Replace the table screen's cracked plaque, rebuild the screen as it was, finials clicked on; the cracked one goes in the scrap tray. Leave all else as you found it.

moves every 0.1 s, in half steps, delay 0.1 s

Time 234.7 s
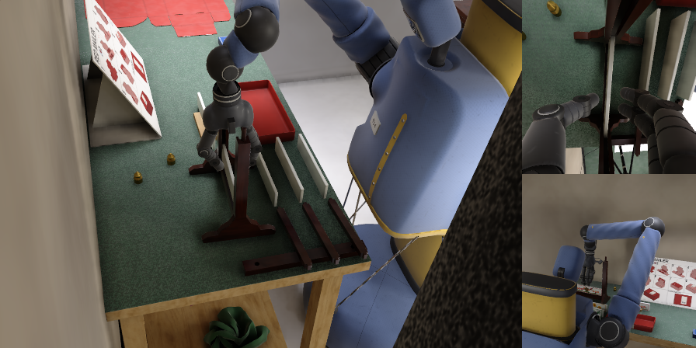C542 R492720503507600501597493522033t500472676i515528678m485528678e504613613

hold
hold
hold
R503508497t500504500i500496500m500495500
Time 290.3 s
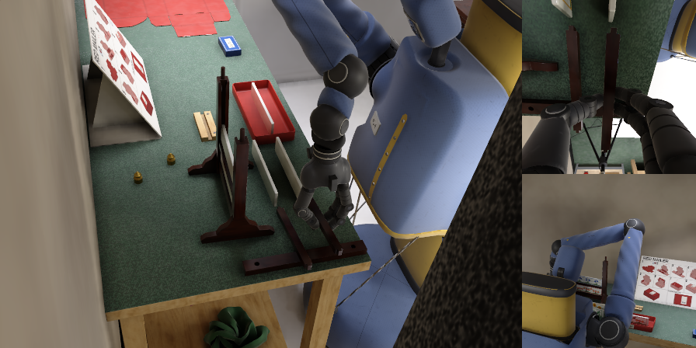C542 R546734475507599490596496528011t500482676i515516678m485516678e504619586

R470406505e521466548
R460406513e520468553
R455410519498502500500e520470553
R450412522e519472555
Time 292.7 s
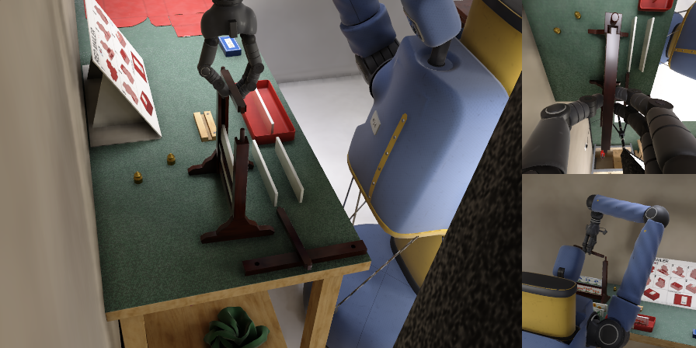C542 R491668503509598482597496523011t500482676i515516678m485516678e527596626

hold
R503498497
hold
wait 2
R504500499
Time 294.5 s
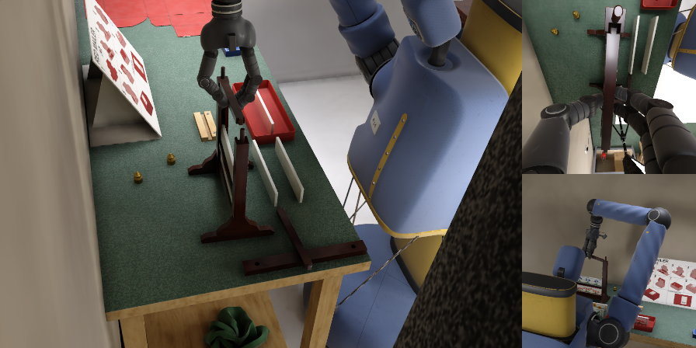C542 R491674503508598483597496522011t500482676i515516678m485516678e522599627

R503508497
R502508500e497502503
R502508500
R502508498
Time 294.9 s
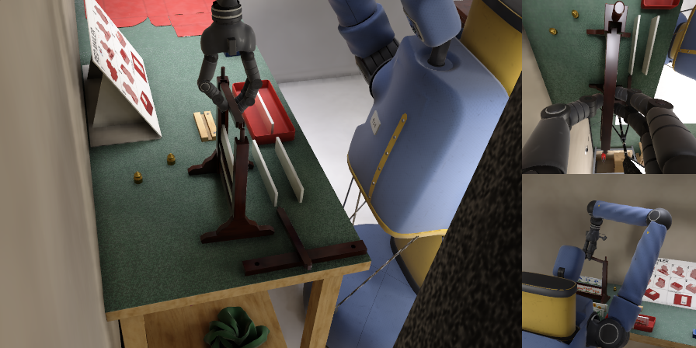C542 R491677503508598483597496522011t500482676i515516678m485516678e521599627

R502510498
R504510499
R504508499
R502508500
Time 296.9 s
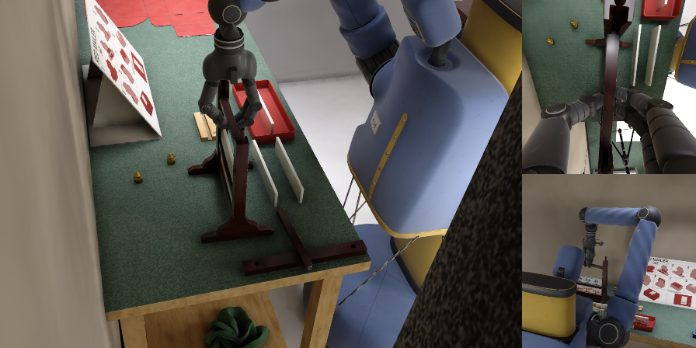C542 R491689503504600498598496521011t500482676i515516678m485516678e523598615

R502538498505500503500e490508484
R502550500502500502500e476516495
R502554500e467524499
R502550500e466524502
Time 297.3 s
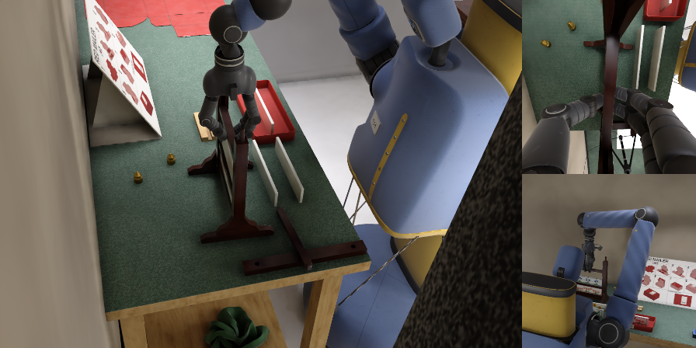C542 R491699503504600502598496521011t500482676i515516678m485516678e522599611

R503540497
R503530497
R502520500
R502510500
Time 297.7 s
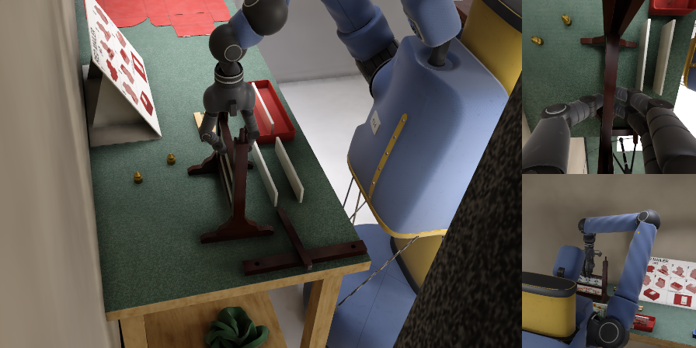C542 R491707503504600502598496521011t500482676i515516678m485516678e516603611

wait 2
R502500500t500518492i500484493m500484493
R502502500t500506498i500494498m500494498
Rt500499500i500501500m500501500
R502500498t500498500i500502500m500502500
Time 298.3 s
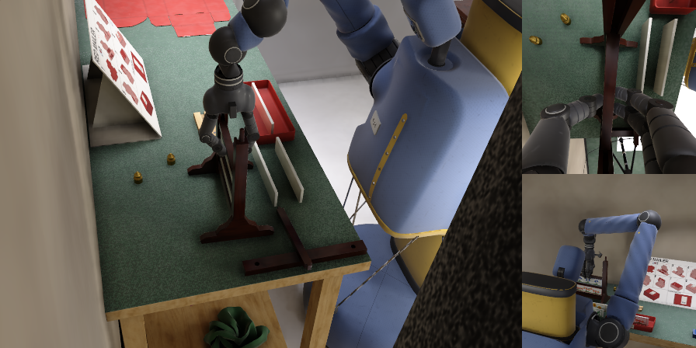C542 R491709503504600501598496521013t500481676i515516678m485516678e515604612

R502492498t500497500i500503500m500503500
R504478499t500496500i500504500m500504500
R504464499t500491500i500511500m500511500
R506458501t500494500i500509500m500509500
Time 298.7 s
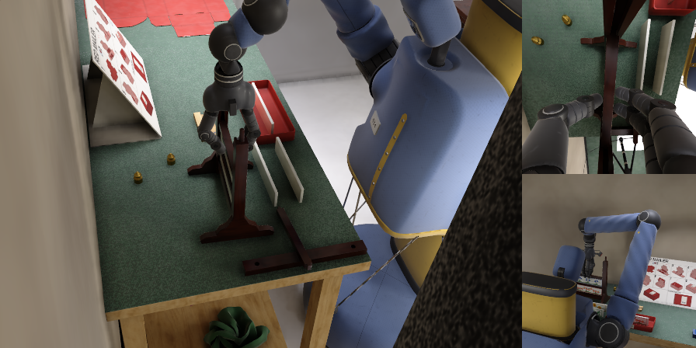C542 R491706503504600501598496521021t500477676i515520678m485520678e516603612

R516460507i500506500m500506500
R533470517
R555486533500498500500e513490540
R572500545500498498500e507496556
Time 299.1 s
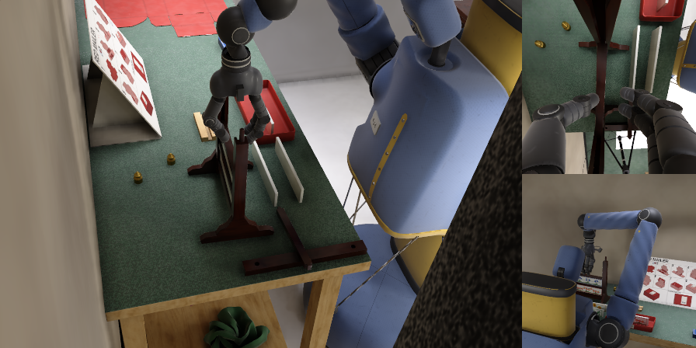C542 R496699506504600501598496521033t500472676i515528678m485527678e520600614

R578518554502498498500
R578538556502496498500
R575554550501496496500
R568564548501496496500e464530547
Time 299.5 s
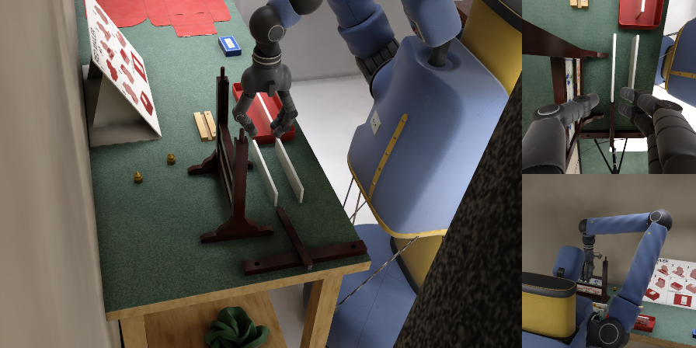C542 R513705518504600502597496524033t500472676i515528678m485527678e520601628

R561572543t500499501e463530537
R554574539500498498500e461534527
R542568531499496496500e463532519
R532560523
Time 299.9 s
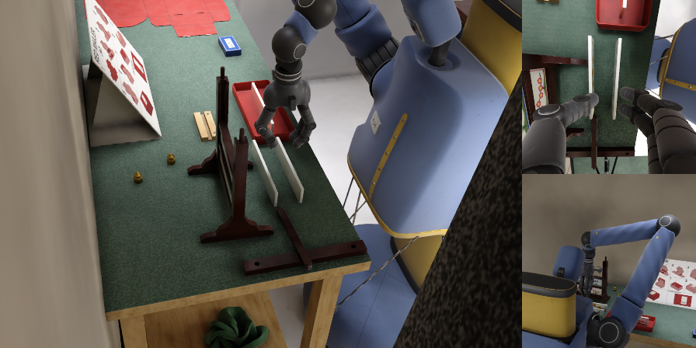C542 R526721527505600501596495526034t500471677i515528678m485527678e513607635

R520546516
R514536509
R507524503
R504516499
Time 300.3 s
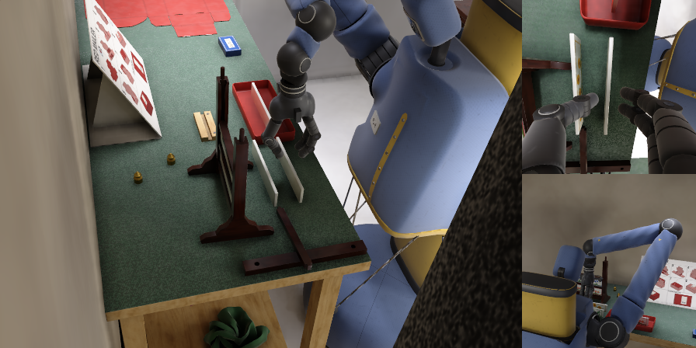C542 R530731531507600501596493527034t500471677i515528678m485527678e507612636

hold
R502500500
hold
hold
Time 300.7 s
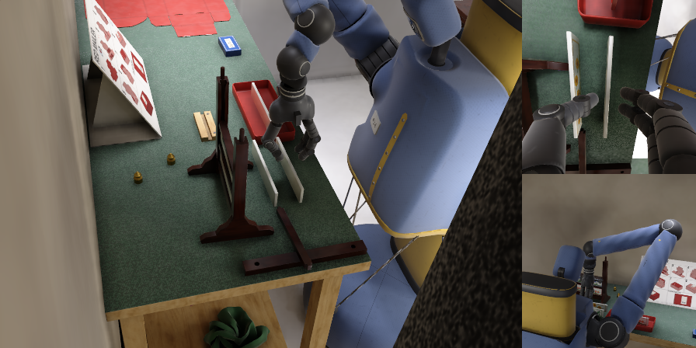C542 R530732531507600501596493527034t500471677i515528678m485527678e505613636

hold
R502510498t500506500i500495500m500495500
R503522497
R503534497t500506500i500495500m500495500e486514485
R503540497500498500500t500506500i500495500m500495500
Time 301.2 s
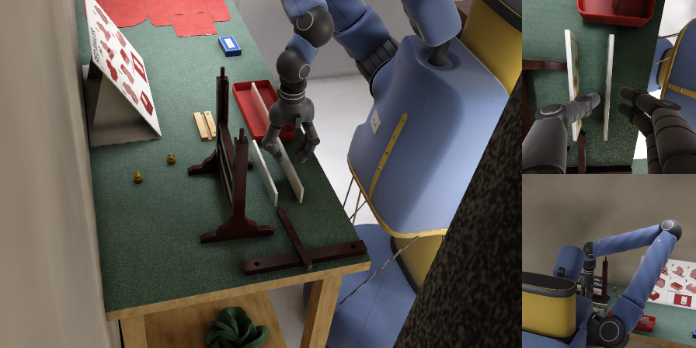C542 R530735530507600501596493527027t500475677i515525678m485524678e504614635

R503532497t500506500i500495500m500495500
R502518498t500506500i500495500m500495500
R502508498t500506500i500495500m500495500
Rt500506500i500495500m500495500
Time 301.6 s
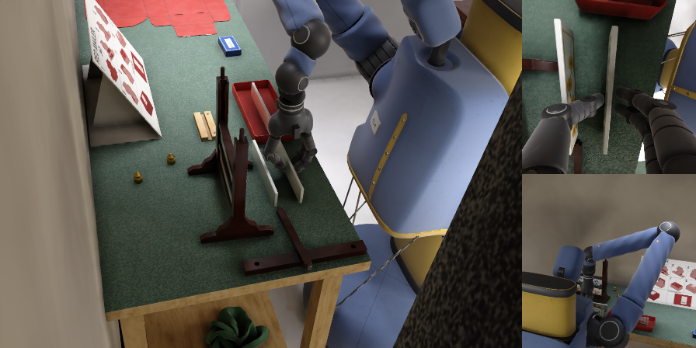C542 R530742530507600501596493528015t500481677i515519678m485519678e501617632

Rt500506500i500495500m500495500
R502498500t500506500i500495500m500495500
Rt500501500i500499500m500498500
Rt500510495i500492497m500492497
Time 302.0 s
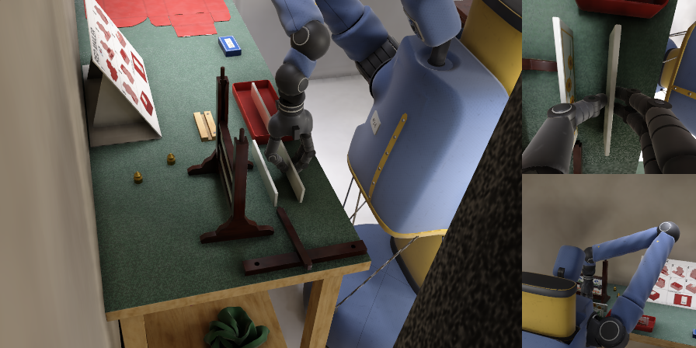C542 R530743530507600501596493528006t500487677i515515679m485515678e501617631

Rt500520489i500485493m500485493
Rt500527484i500479490m500479490
hold
Rt500526486
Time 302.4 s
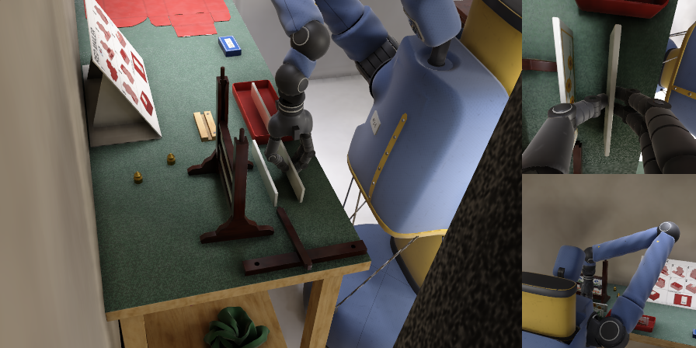C542 R530743530507600501596493528002t500489676i515513678m485513678e500617631

R502496500
R502488500i500479491
R502476498
R501464494
R495450489e525478511
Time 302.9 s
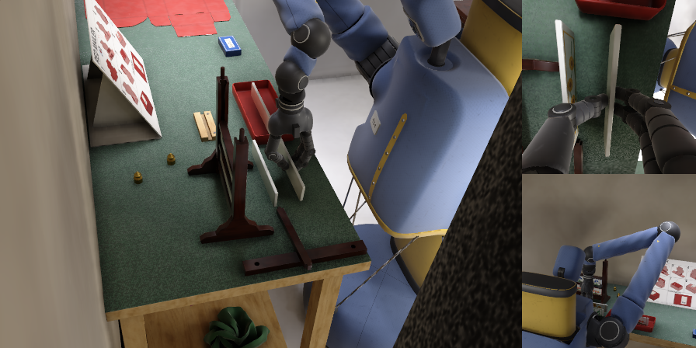C542 R530741530507600501596493528002t500489676i515513678m485513678e501616632

R490430482
R487412478500502500500
R482402473e542464505
R477398472502502502500e549458497
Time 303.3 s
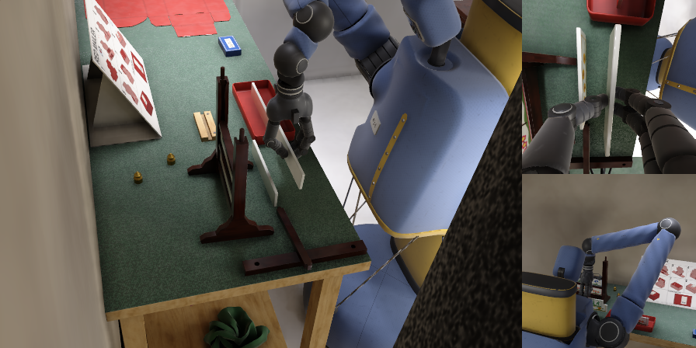C542 R528729527507600501596493527002t500489676i515513678m485513678e508611635

R475396471502502502500e549460491
R474398469500502500500e551462488
R470400468500502500500e553460482
R468400468500502502500e555460473
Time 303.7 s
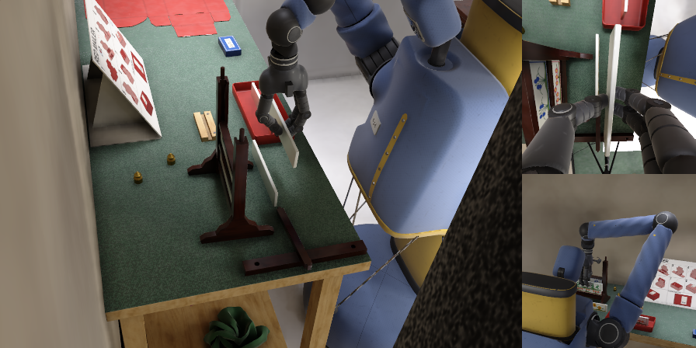C542 R521704521507600501596493526001t500489676i515513678m485513678e519601633

R466402467500502502500e557460464
R463404465500502502500e562460455
R457406465500502502500e568460446
R453410464500502502500e571464434
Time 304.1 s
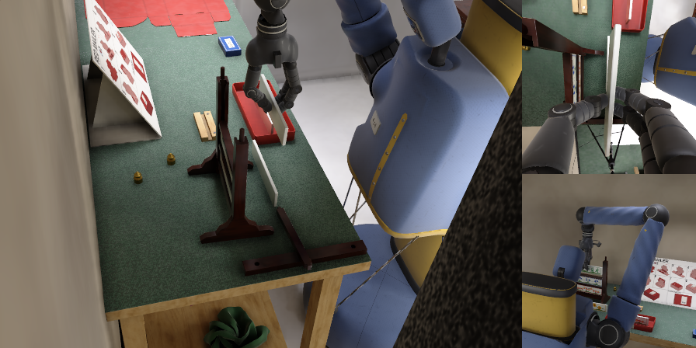C542 R513682514507600501597493524001t500489676i515513678m485513678e532593626

R449418465500502502500e569468425
R445428465500502502500e565476417
R446448469500502502500e552484420
R451466476
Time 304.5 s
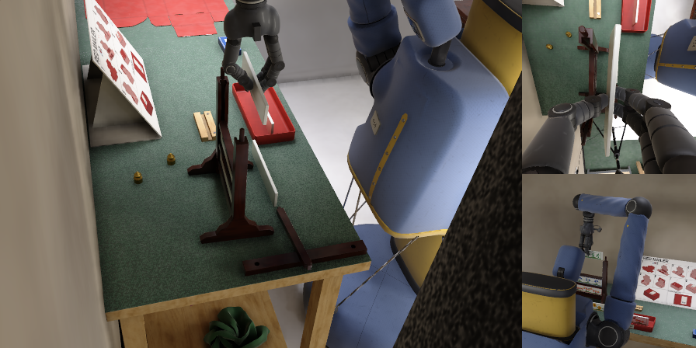C542 R501664507507600501597493523001t500489676i515513678m485513678e547586610

R463486484
R477506489
R488524494
R498532498
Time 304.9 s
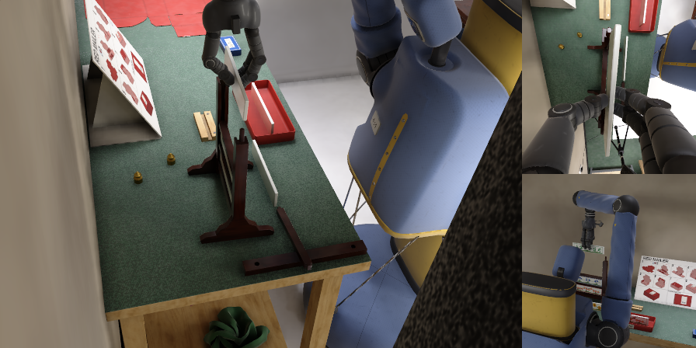C542 R492661503507600501597493522001t500489676i515513678m485513678e551585599

R504526499
R504516499
R505506497
Rt500525487m500479490
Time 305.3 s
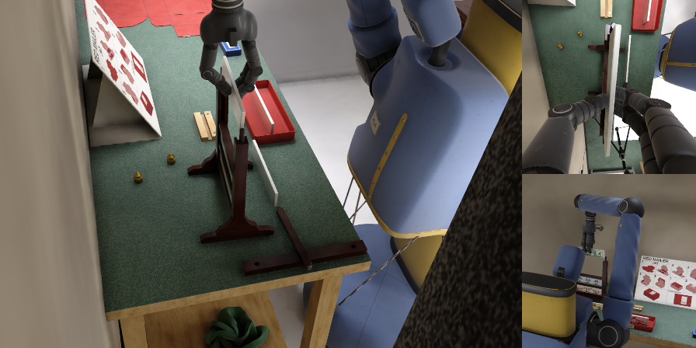C542 R491667503506600501597493522001t500489676i515513678m485513678e545587603

hold
hold
R500500500502500498500
R500504500501502496500
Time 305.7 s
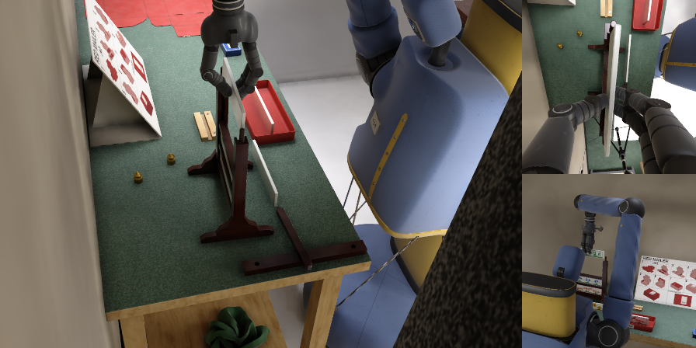C542 R491667503506600501597494522002t500489676i515513678m485513678e544587603

R500508498503502495500
R498508500503500493500
R502508498
R502508500
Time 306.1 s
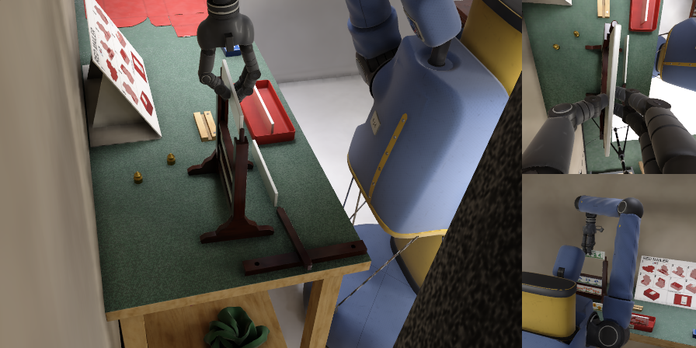C542 R491669503511599503597489522002t500489676i515513678m485513678e543588600

R502506500
R504506499
R503506497
R503508497
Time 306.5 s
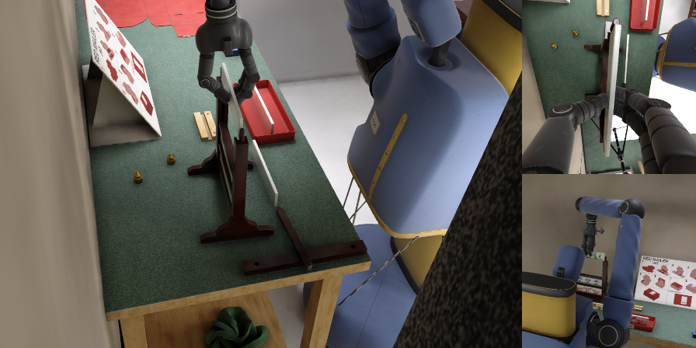C542 R490671503511599503597489522002t500489676i515513678m485513678e541589602

R502508498
R502508500
R502506500
R504506499
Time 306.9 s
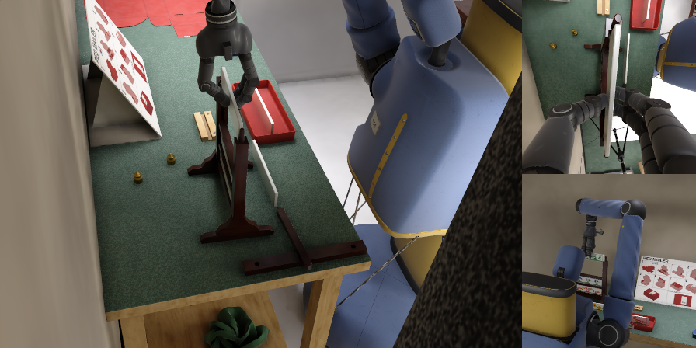C542 R490674503511599503597489522002t500489676i515513678m485513678e539590603

R504506499
R504508499
R502506500
hold
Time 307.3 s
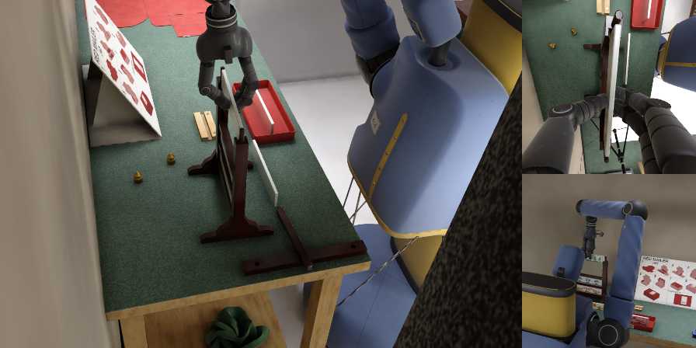C542 R491676503511599503597489522001t500489676i515513678m485513678e536591604

hold
hold
R503508497
R503522497
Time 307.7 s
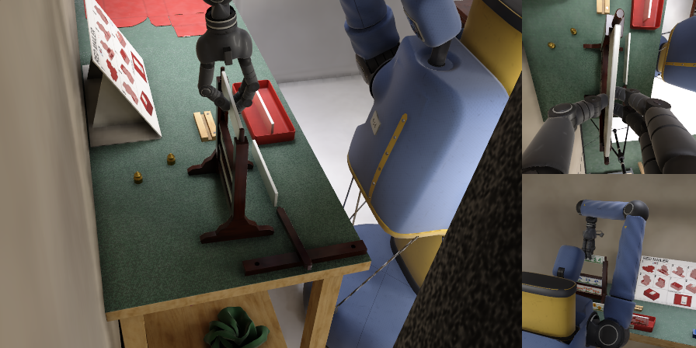C542 R491677503511599502597489522002t500489676i515513678m485513678e536591604

R502542500
R502556500
R502560500
R502556500
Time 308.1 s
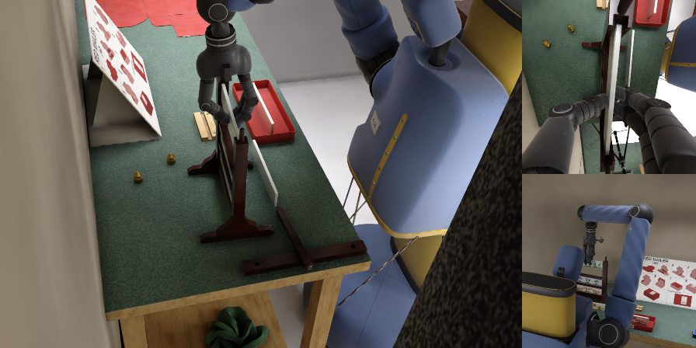C542 R490687503511599503597489522002t500489676i515513678m485513678e528595607

R502546500
R504534499
R504522499
R502512500
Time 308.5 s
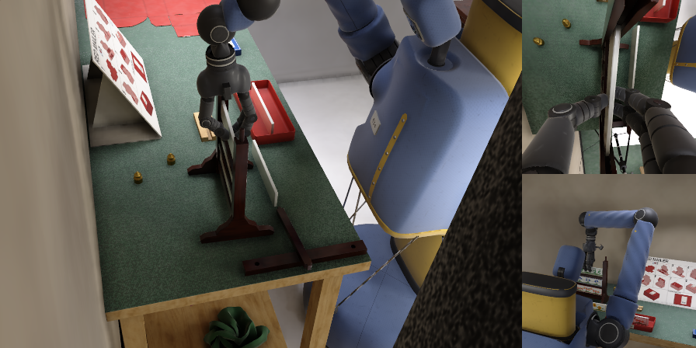C542 R491698503511599503597488522002t500489676i515513678m485513678e520601609

R502504500
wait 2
R502498500t500519491i500484493m500484493
R502500500t500507497i500494498m500494498
Rt500499500i500501500m500501500
R504498499t500498500i500502500m500502500
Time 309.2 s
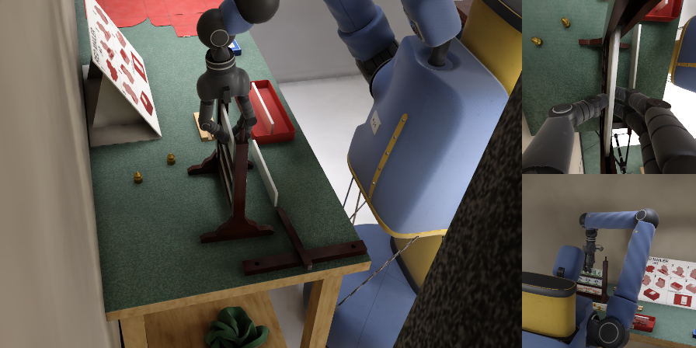C542 R491699503511599502597489522003t500488677i515514678m485513678e518602610

R503490497t500497500i500503500m500503500
R502478498t500496500i500504500m500504500
R504462499t500486500i500511500m500512500e528482489
R504450499t500486500i500511500e538476487
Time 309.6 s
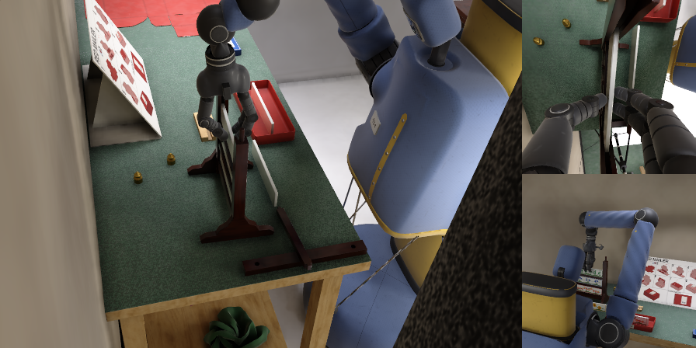C542 R490696503511599502597488522011t500484677i515517678m485517678e519601609

R510452498
R518462496
R537476491
R560488484498500500500
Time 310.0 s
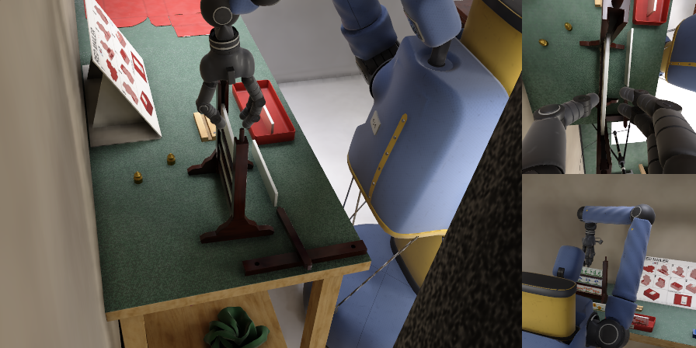C542 R493687503511599502597489521033t500471677i515527678m485527678e527596608

R576508474496498501500
R585526466496498501500
R581546461496498501500
R574558456494498501500e453534490
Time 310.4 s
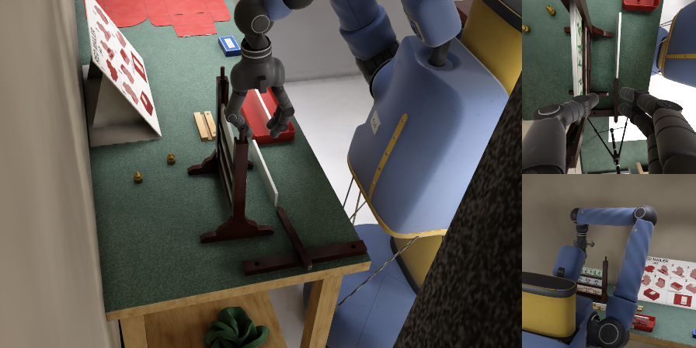C542 R510690497510600500597490523034t500471677i515527678m485527678e524598610

R565568454492498500500e451538483
R557574454492498500500e449542473
R547578452494498501500
R540582452494496501500
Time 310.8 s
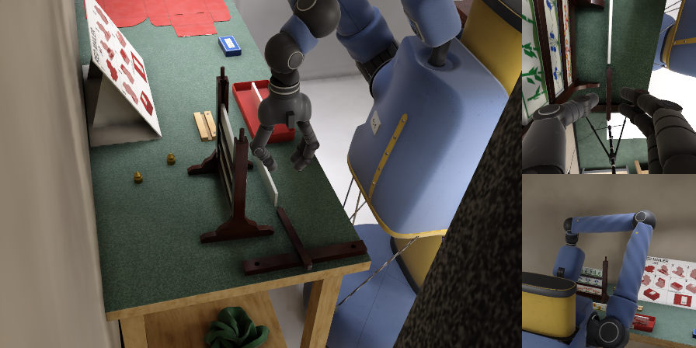C542 R523706487508600496597493525034t500471677i515527678m485527678e515605605

R532586454492496500500
R525586455492498500500
R516578461e467540456
R513568466496498501500
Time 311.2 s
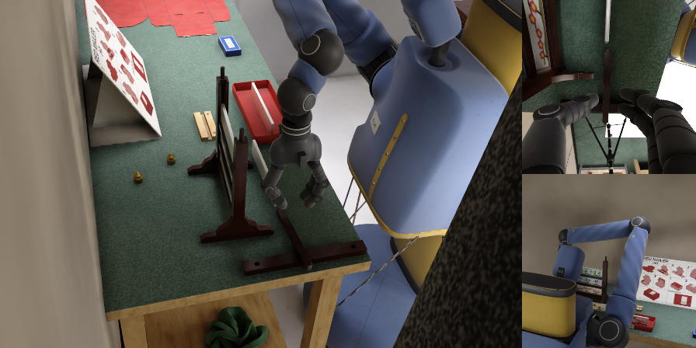C542 R529725477508599492596494527034t500471677i515527678m485527678e506615594

R507554478
R503542485496500501500
R503526493
R502516498
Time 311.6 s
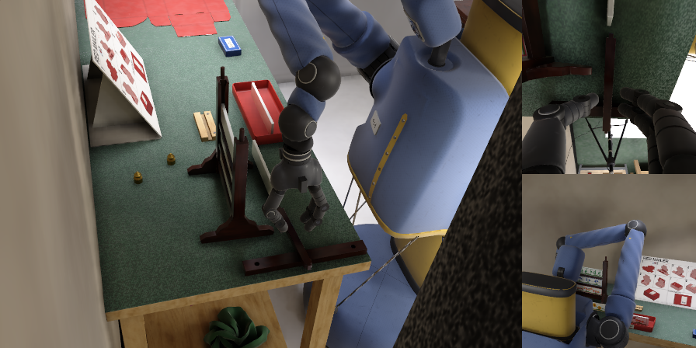C542 R530736472508599490596495528034t500471677i515527678m485527678e502621587

R502508500
hold
hold
hold
R502506500t500505500i500495500m500495500
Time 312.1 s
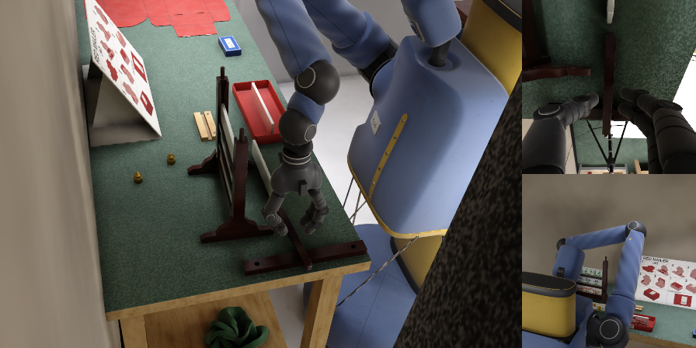C542 R530738472507599490596496528034t500471677i515527678m485527678e500622587

R502516500500498502500
R502526500t500505500i500495500m500495500
R502532500502498500500t500505500i500495500m500495500
R502526502t500505500i500495500m500495500e494512491
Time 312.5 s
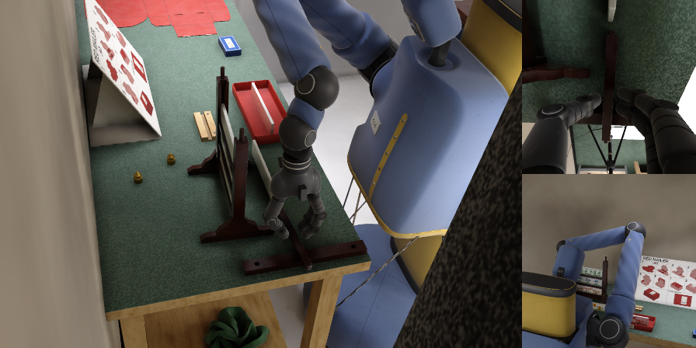C542 R530742472507599490596496529024t500476677i515523678m485523678e499624585

R502516500t500505500i500495500m500495500
Rt500505500i500495500m500495500
Rt500501500i500494500m500495500
Rt500505498i500496499m500496499
Rt500515493i500489495m500489495
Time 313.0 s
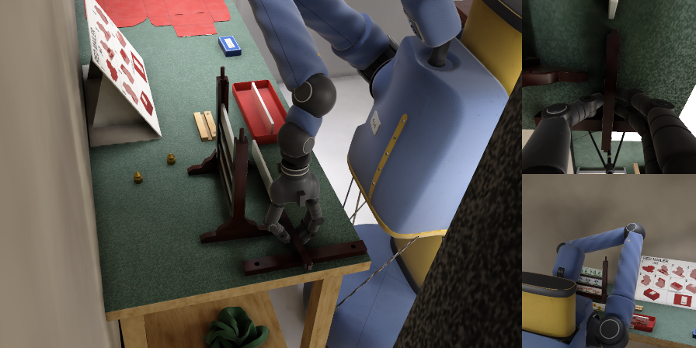C542 R530746472507599491596496529015t500480677i515518679m485518679e499625584

R502500500t500525488i500483492m500483492
Rt500527487i500481491m500481491
Ri500480491
Rm500481492
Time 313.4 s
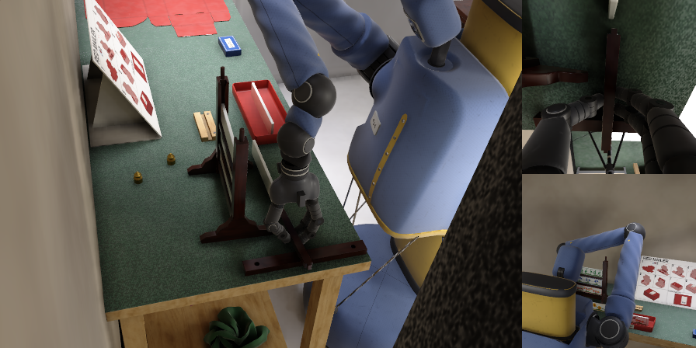C542 R530746472507599491596496529012t500482676i515516678m485516678e499626584

hold
R502490500
R503480497
R503470493
R502460489
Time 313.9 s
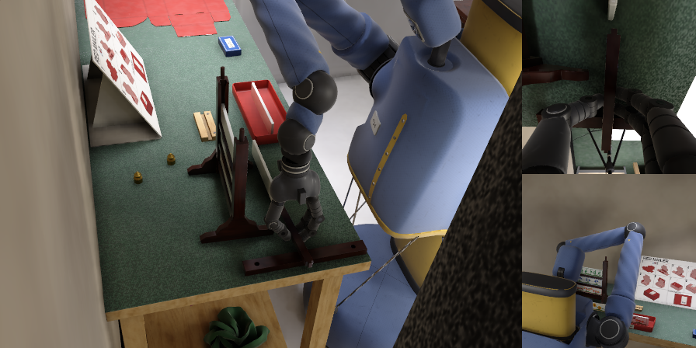C542 R530743472507599491596496529012t500482676i515516678m485516678e499625584

R500440482
R499424476498502500500e530468503
R497410476e536462506
R493400479e539460508
